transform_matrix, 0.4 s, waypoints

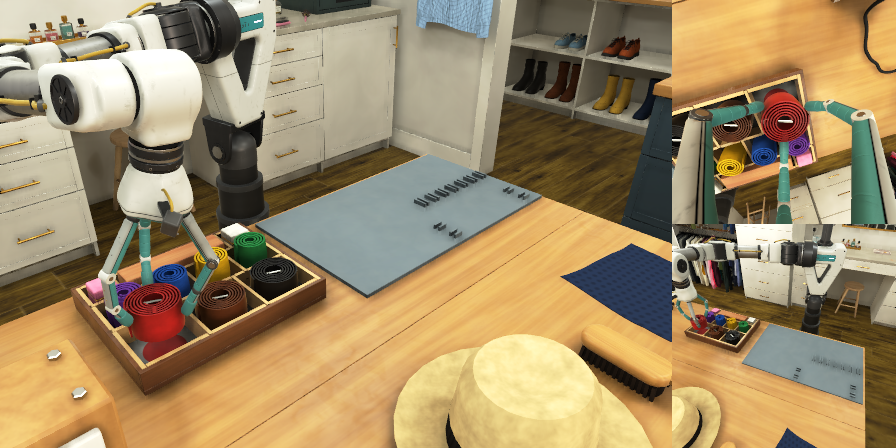R 415 -628 90, -15 -9 -98, -86 -48 17, 71, tips 0 -41 199, 36 21 199, -37 22 199. Base. Camera 937 -999 543, -47 73 -49, 84 54 -1
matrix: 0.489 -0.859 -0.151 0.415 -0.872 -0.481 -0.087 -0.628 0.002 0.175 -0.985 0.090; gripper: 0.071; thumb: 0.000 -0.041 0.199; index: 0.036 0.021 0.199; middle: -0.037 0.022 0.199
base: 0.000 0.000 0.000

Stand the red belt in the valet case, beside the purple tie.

matrix: 0.481 -0.865 -0.144 0.417 -0.877 -0.473 -0.088 -0.626 0.008 0.169 -0.986 0.083; gripper: 0.056; thumb: 0.000 -0.031 0.197; index: 0.022 0.013 0.197; middle: -0.022 0.013 0.197
